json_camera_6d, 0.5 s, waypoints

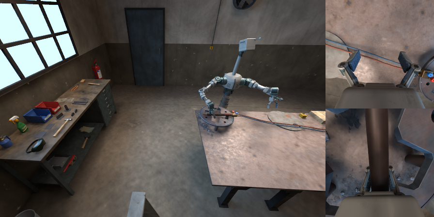R 732 126 1900, 42 80 42, -1 47 -88, 11. L 1345 -4 1651, 5 98 20, -99 7 -10, 96. Base. Camera 1333, 0 -80 -60
{"right": {"position": [0.732, 0.126, 1.900], "rotation": [0.907, -0.366, -0.208, -0.014, 0.468, -0.884], "gripper": 0.011}, "left": {"position": [1.345, -0.004, 1.651], "rotation": [0.112, 0.197, -0.974, -0.992, 0.075, -0.099], "gripper": 0.096}, "base": [0.000, 0.000, 0.000]}

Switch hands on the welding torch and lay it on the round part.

{"right": {"position": [0.734, 0.131, 1.906], "rotation": [0.875, -0.421, -0.237, -0.008, 0.477, -0.879], "gripper": 0.000}, "left": {"position": [1.345, -0.005, 1.651], "rotation": [0.113, 0.196, -0.974, -0.992, 0.074, -0.100], "gripper": 0.096}, "base": [0.000, 0.000, 0.000]}
